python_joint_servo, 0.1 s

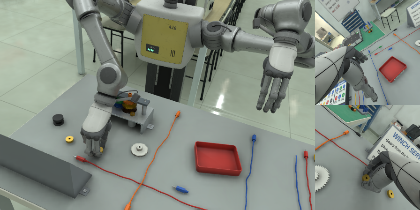R joints 117 30 -125 88 80 -43 96, 774 -21 16, 0 0 -100, 100 -9 0, 18, tips 16 32 134, 26 66 135, 7 68 136, -11 47 60. L joints 66 85 -28 112 84 -92 43, 601 413 245, 0 0 -100, -100 0 0, 104, tips 9 10 133, 25 -112 135, 6 -113 135, -11 -113 131. Torso joints 493. Camera 1286 244 648, -78 -15 -61, -27 96 11
right.servo_j([2.040, 0.518, -2.178, 1.541, 1.398, -0.747, 1.683])
right.gripper.move(0.018)
right.move_thumb(0.016, 0.032, 0.134)
right.move_index(0.026, 0.066, 0.135)
right.move_middle(0.007, 0.068, 0.136)
right.move_ring(-0.011, 0.047, 0.060)
left.servo_j([1.160, 1.481, -0.485, 1.952, 1.467, -1.604, 0.745])
left.gripper.move(0.104)
left.move_thumb(0.009, 0.010, 0.133)
left.move_index(0.025, -0.112, 0.135)
left.move_middle(0.006, -0.113, 0.135)
left.move_ring(-0.011, -0.113, 0.131)
torso.move(0.493)

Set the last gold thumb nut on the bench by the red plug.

right.servo_j([2.044, 0.519, -2.175, 1.542, 1.404, -0.750, 1.678])
right.gripper.move(0.020)
right.move_index(0.025, 0.067, 0.135)
right.move_middle(0.007, 0.069, 0.135)
